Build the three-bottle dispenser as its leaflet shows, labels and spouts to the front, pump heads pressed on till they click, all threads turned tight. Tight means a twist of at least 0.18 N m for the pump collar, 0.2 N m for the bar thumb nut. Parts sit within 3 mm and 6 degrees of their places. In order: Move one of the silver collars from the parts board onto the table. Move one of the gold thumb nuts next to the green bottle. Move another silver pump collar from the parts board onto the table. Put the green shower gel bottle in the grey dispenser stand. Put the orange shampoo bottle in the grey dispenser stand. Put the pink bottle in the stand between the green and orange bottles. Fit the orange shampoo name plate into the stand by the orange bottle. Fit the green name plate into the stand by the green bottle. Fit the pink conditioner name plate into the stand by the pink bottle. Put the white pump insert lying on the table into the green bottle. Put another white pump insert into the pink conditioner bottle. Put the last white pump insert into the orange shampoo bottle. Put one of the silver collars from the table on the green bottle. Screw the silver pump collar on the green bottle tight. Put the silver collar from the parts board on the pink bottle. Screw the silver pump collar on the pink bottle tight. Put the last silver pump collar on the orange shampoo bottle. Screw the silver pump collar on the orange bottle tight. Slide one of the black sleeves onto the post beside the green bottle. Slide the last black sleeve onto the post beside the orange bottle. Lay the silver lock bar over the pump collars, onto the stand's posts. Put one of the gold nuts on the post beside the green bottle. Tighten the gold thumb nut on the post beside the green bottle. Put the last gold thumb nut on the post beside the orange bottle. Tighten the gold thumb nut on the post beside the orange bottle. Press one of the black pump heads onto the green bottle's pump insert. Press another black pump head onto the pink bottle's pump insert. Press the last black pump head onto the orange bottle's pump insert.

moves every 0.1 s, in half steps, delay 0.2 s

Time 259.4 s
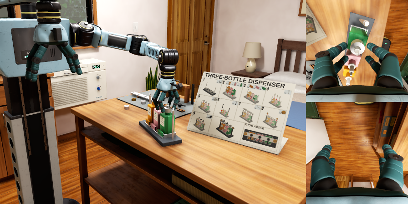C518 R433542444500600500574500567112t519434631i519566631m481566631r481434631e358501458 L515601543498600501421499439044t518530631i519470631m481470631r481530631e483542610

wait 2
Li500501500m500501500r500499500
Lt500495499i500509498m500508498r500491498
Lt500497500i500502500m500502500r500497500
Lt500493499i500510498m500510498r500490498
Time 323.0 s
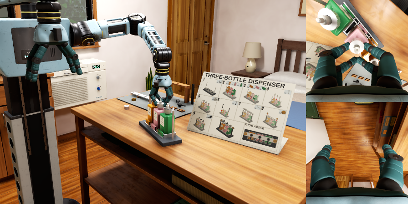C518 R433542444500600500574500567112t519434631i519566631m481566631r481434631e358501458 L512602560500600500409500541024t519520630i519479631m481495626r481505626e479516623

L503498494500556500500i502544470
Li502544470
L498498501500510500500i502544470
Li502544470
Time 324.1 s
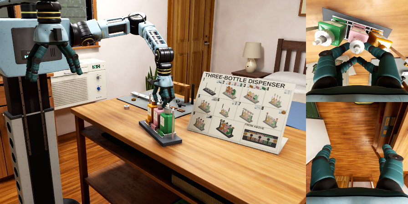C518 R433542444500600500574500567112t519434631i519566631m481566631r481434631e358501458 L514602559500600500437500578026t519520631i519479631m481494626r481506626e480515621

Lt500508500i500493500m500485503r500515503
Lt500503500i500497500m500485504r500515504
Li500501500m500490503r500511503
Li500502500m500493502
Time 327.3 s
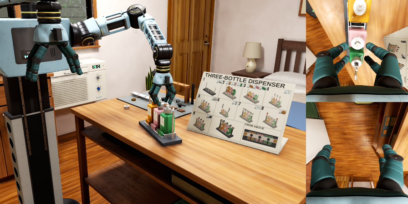C518 R433542444500600500574500567112t519434631i519566631m481566631r481434631e358501458 L513597552500600500584500554039t519528631i519473631m481473631r481527631e481506612

L503510523500350500500
L499518521500374500500
L498522514500418500500
L497522508
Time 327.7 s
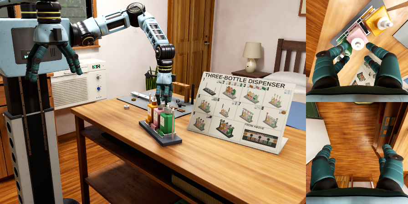C518 R433542444500600500574500567112t519434631i519566631m481566631r481434631e358501458 L515598555500600500517500599039t519528631i519473631m481473631r481527631e480505612

hold
hold
hold
hold
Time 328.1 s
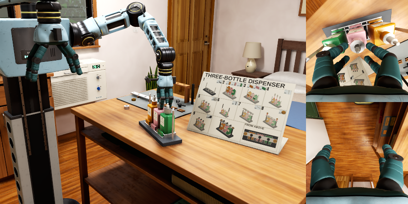C518 R433542444500600500574500567112t519434631i519566631m481566631r481434631e358501458 L515601556500600500482500598039t519528631i519473631m481473631r481527631e481505611

hold
hold
L496498502
L497498504
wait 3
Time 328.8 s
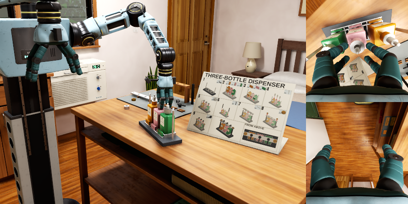C518 R433542444500600500574500567112t519434631i519566631m481566631r481434631e358501458 L515601556500600500481500598039t519528631i519473631m481473631r481527631e481505611

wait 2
Lt500489500i500512500m500512500r500488500
hold
Lt500489500
Lt500494497i500512495m500510496r500490496
Lt500483492i500530485m500524487r500476487
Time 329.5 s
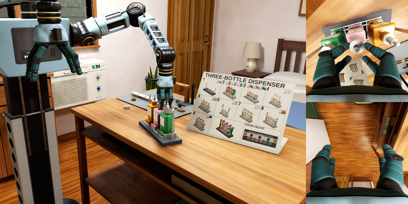C518 R433542444500600500574500567112t519434631i519566631m481566631r481434631e358501458 L515601557500600500481500598027t519521631i519478632m481480631r481520631e480505612

Lt500473485i500543472m500534476r500466476
Li500541474m500528480r500472480
Lt500469484i500544471m500526481r500473481
Lt499470485m500526482
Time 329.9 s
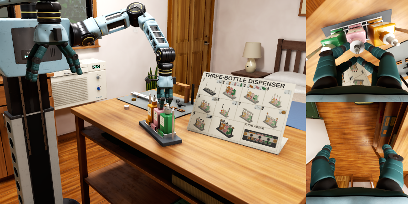C518 R433542444500600500574500567112t519434631i519566631m481566631r481434631e358501458 L515602557500600500481500598024t519520630i519480631m481495625r481505625e480505612

hold
hold
hold
hold
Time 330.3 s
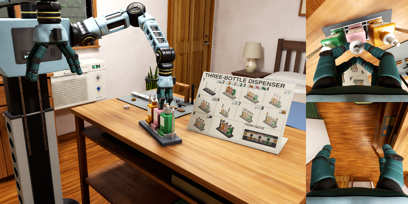C518 R433542444500600500574500567112t519434631i519566631m481566631r481434631e358501458 L515602557500600500481500598024t518520630i519480631m481495626r481504626e480505612

L496496502
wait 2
L497496495502532499500
L498498488501564497500
L496498484502590499500
L494498485502600499500
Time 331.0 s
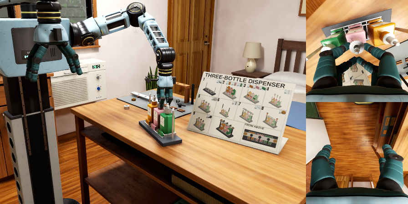C518 R433542444500600500574500567112t519434631i519566631m481566631r481434631e358501458 L515601557500600500484500599024t518520630i519480631m481495626r481504626e480505612

L493498486500604500500
L490498485500606500500e505514497
L486498487500606500500e505514497
L485498488500606500500e504510498
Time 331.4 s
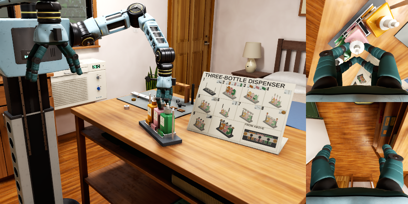C518 R433542444500600500574500567112t519434631i519566631m481566631r481434631e358501458 L515601554500600501535499594024t518520630i519480631m481495626r481504626e481506610

L484498490502604499500e504510498
L482498491502604499500
L483498493500604500500
L480498497500604500500
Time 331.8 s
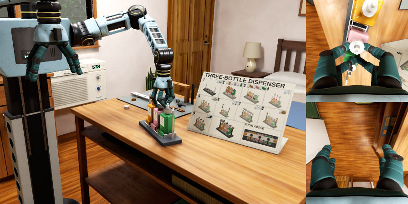C518 R433542444500600500574500567112t519434631i519566631m481566631r481434631e358501458 L513602552500600500581500559024t518520630i519480631m481495626r481504626e482508611

L481498498500606500500
L480498501500606500500
L479498504502604499500t501470485i499544470
L480498506502604499500i499544470
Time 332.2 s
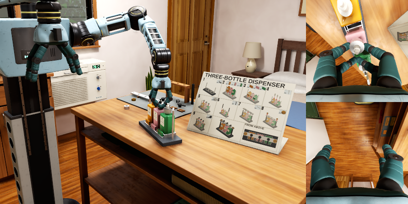C518 R433542444500600500574500567112t519434631i519566631m481566631r481434631e358501458 L511602551500600500600500505024t518520630i519480631m481495626r481504626e482509612

L481498507500604500500i499544470e498512514
L483498511500606500500i499544470e498516519
L486498512500606500500i499544470e498512517
L487498514500604500500i499544470e498512517
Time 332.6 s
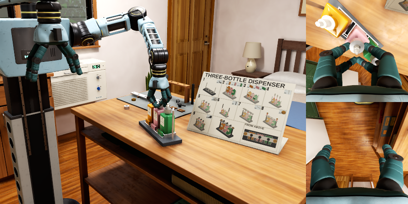C518 R433542444500600500574500567112t519434631i519566631m481566631r481434631e358501458 L508602552501600500586500450024t519520630i519480631m481495626r481504626e481510614

L489498514502604499500i499544470e498514517
L490498516500604500500i499544470e496512518
L493498517500606500500i499544470e496512518
L493498517500606500500e494508519
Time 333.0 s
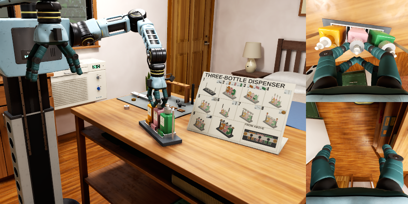C518 R433542444500600500574500567112t519434631i519566631m481566631r481434631e358501458 L506602554500600500545500411024t519520630i519480631m481495626r481504626e481512618

L498498517502606499500e497512515
L499498516502604499500
L502496517502604499500
L504496516501604502500
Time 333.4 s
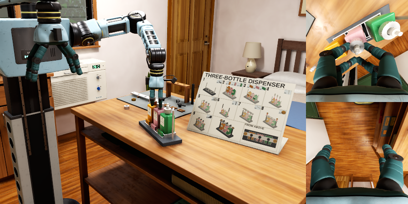C518 R433542444500600500574500567112t519434631i519566631m481566631r481434631e358501458 L506602556501600500488500401024t519520630i519480631m481495626r481504626e480514621

L507496514500606500500
L509498513500606500500
L510498511500604500500
L511498508500604500500
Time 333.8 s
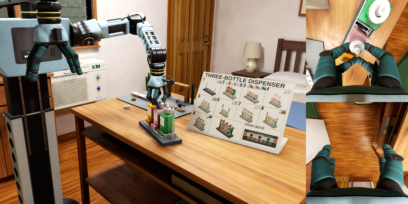C518 R433542444500600500574500567112t519434631i519566631m481566631r481434631e358501458 L507602559500600500436501423024t519520630i519480631m481495626r481504626e479516624

L512498505500604500500e503506496
L513498504502606499500
L513498503502606499500
L513498500502606499500
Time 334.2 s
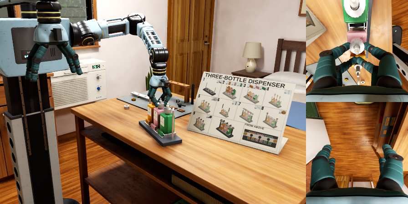C518 R433542444500600500574500567112t519434631i519566631m481566631r481434631e358501458 L509602560500600500404500471024t519520630i519480631m481495626r481504626e479516624

L512498498501606502500
L513498495501604502500
L512498492500604500500
L509496491500600500500
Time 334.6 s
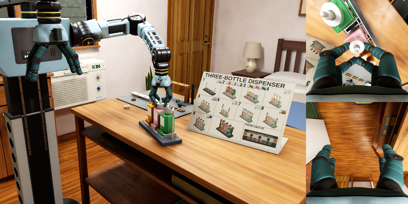C518 R433542444500600500574500567112t519434631i519566631m481566631r481434631e358501458 L512602560501600501404501528024t519520630i519480631m481495626r481504626e479516623

L505496493500574500500
hold
hold
hold
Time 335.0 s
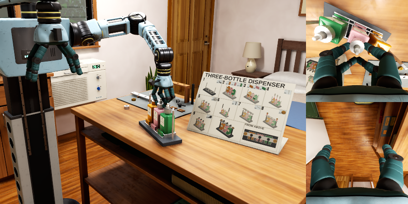C518 R433542444500600500574500567112t519434631i519566631m481566631r481434631e358501458 L514602559500600500432500573024t519520630i519480631m481495626r481504626e480515621

hold
hold
Lt499477490i499536480m500521486r500479486
Lt500492497i500514495m500508496r500492496
Lt500501500i500499500m500499500r500501500
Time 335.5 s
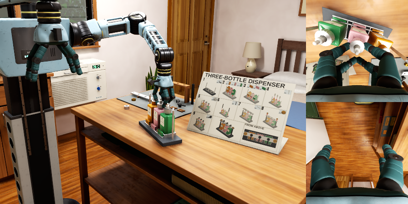C518 R433542444500600500574500567112t519434631i519566631m481566631r481434631e358501458 L514602559500600500437500578024t519520630i519480631m481495626r481504626e480515620

Lt500503500i500497500m500497500r500503500
Lt500505500i500495500m500495500r500505500
Lt500507501i500494500m500486503r500514503
Lt500507501i500496500m500485504r500516504
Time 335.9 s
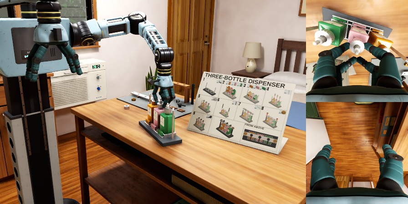C518 R433542444500600500574500567112t519434631i519566631m481566631r481434631e358501458 L514602559500600500437500578029t519522630i519477631m481493626r481507626e480515620

Lt500502501i500498500m500486504r500515504
Lm500491502r500510502
Lm500494501
L496498502500494500500
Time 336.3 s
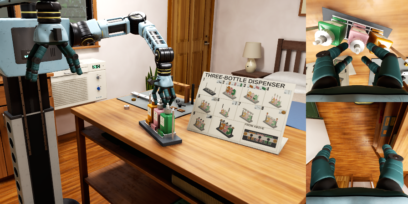C518 R433542444500600500574500567112t519434631i519566631m481566631r481434631e358501458 L514602559500600500437500578040t519529631i519473631m481479630r481521630e480515620

L491496505500458500500m500498501e498506505
L487494509500418500500
L480494510499386498500r500501501
L478496509499370498500
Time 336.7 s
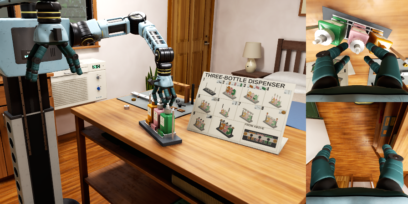C518 R433542444500600500574500567112t519434631i519566631m481566631r481434631e358501458 L514602559500600500433500574039t519528631i519473631m481473631r481526631e480515621

L476496506499366498500
L475498504500364500500e497504508
L475498499498362501500
L475498495498362501500
